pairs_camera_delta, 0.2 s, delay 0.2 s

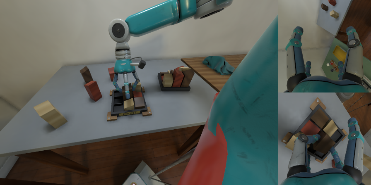R -52 -14 409, 6 92 38, -99 11 -11, 36, tips 0 -24 122, 76 0 122, 0 25 122, -76 0 121. L -416 134 -204, -8 -20 98, 92 36 15, 126, tips 0 73 123, 73 0 123, 0 -73 123, -73 0 123. Base. Head -46 43. Camera 353, 0 -73 -68

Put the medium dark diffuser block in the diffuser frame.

R: position x=+0 y=+7 z=+6 rotation rx=+0.2 ry=+0.1 rz=+0.1 grip=-15 thumb thumb_x=+0 thumb_y=+22 thumb_z=-11 index index_x=+0 index_y=+0 index_z=+0 middle middle_x=+0 middle_y=-31 middle_z=-18 ring ring_x=+0 ring_y=+0 ring_z=+0 | L: position x=+0 y=+0 z=+0 | base forward=+0 left=+0 turn_left=+0.0
